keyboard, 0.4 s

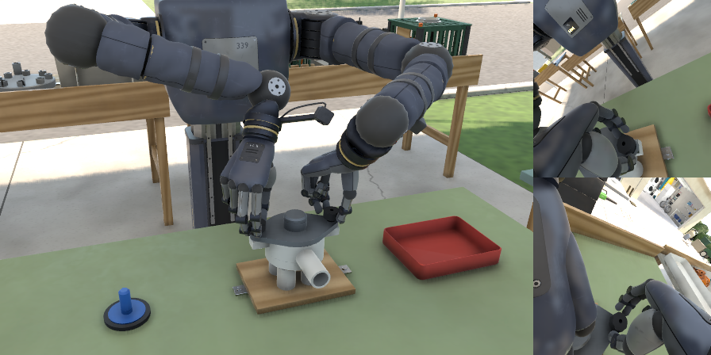R -15 422 735, 0 100 0, -32 0 -95, 32, tips 15 24 124, 24 70 125, 6 70 125, -10 41 66, -21 39 60. L 114 422 778, -1 100 0, 58 1 -82, 32, tips 15 -23 124, 24 -71 126, 6 -71 125, -10 -41 66, -21 -39 60. Base. Camera 558, 0 42 91, 100 0 0

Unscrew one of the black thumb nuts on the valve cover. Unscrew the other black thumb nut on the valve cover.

R> x3 thumb 0 3 0 index 0 -3 0 middle 0 -4 0 L> x5 thumb 0 -3 0 index 0 5 0 middle 0 4 0
